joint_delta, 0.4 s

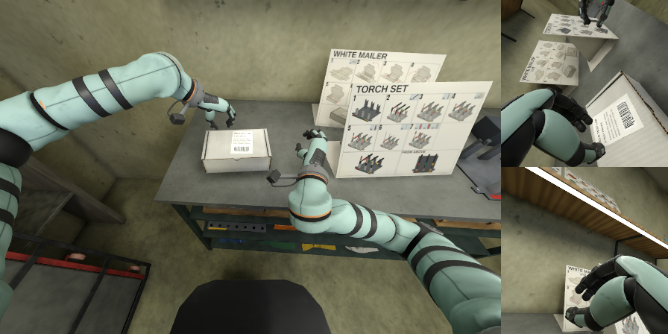R joints 42 38 -51 137 3 -126 143, 485 -142 182, 88 9 -47, 43 -58 69, 20, tips 13 23 104, 18 55 105, 4 55 105. L joints 87 58 -65 95 111 -62 -3, 567 87 172, 21 0 -98, -31 95 -7, 26, tips 13 -20 104, 18 -59 105, 4 -58 105. Torso joints 230. Base. Head 0 43. Camera 147 1 489, 63 0 -78, 0 -100 0

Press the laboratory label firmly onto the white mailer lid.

R500500500502500500499499t500500500i500500500m500500500 L466346505316505511338501t500500500i500500500 B500500500
